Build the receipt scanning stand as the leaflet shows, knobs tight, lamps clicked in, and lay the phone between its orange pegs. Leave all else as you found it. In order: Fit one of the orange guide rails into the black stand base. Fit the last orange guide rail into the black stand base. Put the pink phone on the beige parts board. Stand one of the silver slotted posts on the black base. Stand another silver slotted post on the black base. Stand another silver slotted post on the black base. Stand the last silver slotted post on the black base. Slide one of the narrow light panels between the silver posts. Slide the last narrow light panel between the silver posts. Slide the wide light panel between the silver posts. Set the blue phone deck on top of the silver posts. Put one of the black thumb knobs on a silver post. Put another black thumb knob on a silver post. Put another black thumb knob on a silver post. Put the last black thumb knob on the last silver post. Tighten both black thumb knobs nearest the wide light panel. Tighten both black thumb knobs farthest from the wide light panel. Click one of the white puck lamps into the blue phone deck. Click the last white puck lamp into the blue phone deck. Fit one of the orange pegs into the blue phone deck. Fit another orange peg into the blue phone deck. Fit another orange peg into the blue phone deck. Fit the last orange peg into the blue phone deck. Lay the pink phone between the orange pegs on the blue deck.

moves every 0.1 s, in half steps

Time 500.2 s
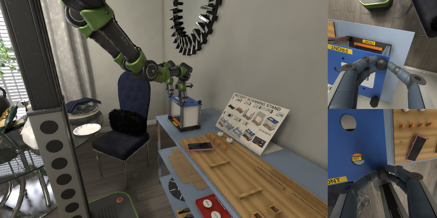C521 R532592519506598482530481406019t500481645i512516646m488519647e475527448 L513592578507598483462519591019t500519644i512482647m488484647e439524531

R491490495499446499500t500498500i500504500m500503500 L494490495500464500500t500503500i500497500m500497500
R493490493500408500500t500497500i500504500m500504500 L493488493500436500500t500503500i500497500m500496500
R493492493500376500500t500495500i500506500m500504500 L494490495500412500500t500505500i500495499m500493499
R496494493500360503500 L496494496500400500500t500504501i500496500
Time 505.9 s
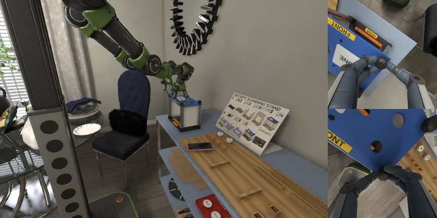C521 R532592519517598492589481460014t500484644i512512645m488519647e479521453 L513592579514598487431519569015t500516644i512481647m488486645e441521532

L496498493500544500500
L496498493500556500500
L494498495501548501500i500525489m500513495
L493498493501532501500
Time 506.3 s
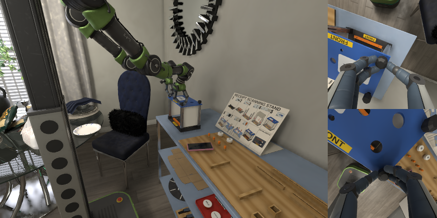C521 R532592519517598492589481459014t500484644i512512645m488519647e479521453 L514592579510598484449519584014t500516644i512480647m488488644e440523532

Ri500489495 Lm500510496
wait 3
Rt500516493i500492497m500480492 Lt500484493i500520492m500507497
Rt500506498i500497499m500493498 Lt500494498i500507498m500502499
Rt500499500i500501500m500501500 Lt500501500i500499500m500499500
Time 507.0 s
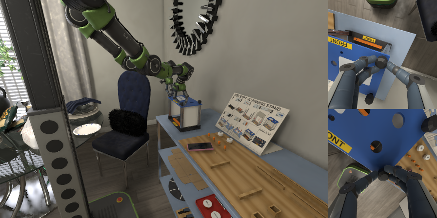C521 R532592519517598492589481459015t500483644i512512645m488520647e479521453 L514592579510598484453519586015t500516644i512480647m488488644e440523531

Rt500498500i500502500m500502500 Lt500502500i500498500m500498500
Rt500497500i500503500m500503500 Lt500503500i500498500m500497500
Rt500497500i500505500m500504500 Lt500504500i500497500m500496500
Rt500494501i500509501 L491498492t500506501m500490501
Rt500494501i500511501m500502500 Lt500505501i500499499m500489501
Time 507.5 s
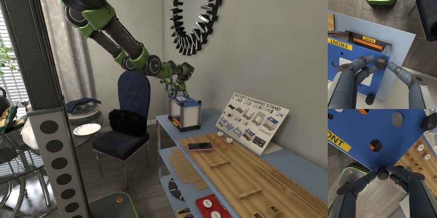C521 R532592519517598492589481459026t500478644i512519645m488524647e479521452 L513592578509598484453518587026t500521644i512475647m488482645e440523531

R497500494t500496501i500510501 Lt500504501m500490501
Ri500504501 Lm500496501
Ri500500501 Lm500500501
Ri500498500
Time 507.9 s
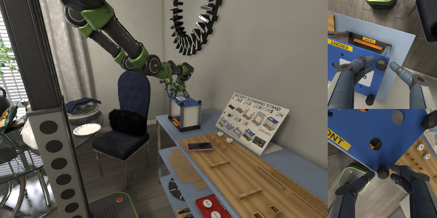C521 R532592518517598492589481459034t500474645i512526647m488525647e479521453 L513592578509598484453518586033t500525645i512476646m488474646e440523531

Rm500499499
Lm500501500
hold
hold
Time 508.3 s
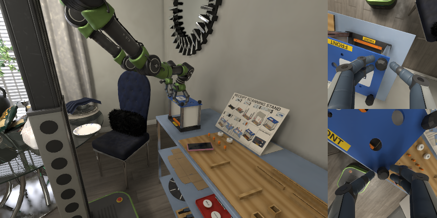C521 R532593518517598492589481459033t500474645i512525647m488524646e479521453 L513592578509598484453518586033t500525645i512476646m488475647e440523531

hold
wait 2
L499500499
R499500499
hold
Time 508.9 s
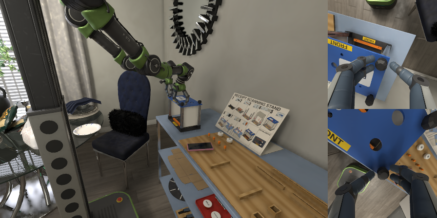C521 R532593518517598492589481459033t500474645i512525647m488524646e479521453 L513593578509598484453518586033t500525645i512476646m488475647e440523531

hold
hold
L498498496
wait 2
R498470496 L490466499
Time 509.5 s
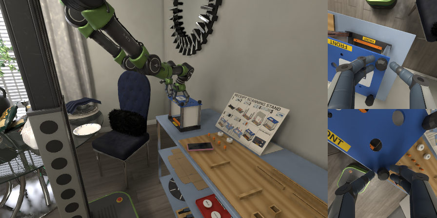C521 R532593519517598492589481459033t500474645i512525647m488524646e479521453 L513593578509598484453518586033t500525645i512476646m488475647e440523531

R498444496 L476440502500496500500
R498430496 L440438512500488500500
R496436496 L399458520501478501500
R497456497 L365482527503470503500
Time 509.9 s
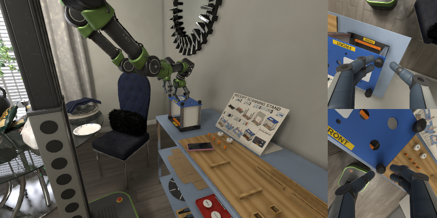C521 R532585518517598492589481459033t500474645i512525647m488524646e478522452 L506585580510598485449518584033t500525645i512475646m488475647e434528530

L350494532504466504500
R499488499 L344500532504464504500
L344500532504464504500
L344502532504462504500
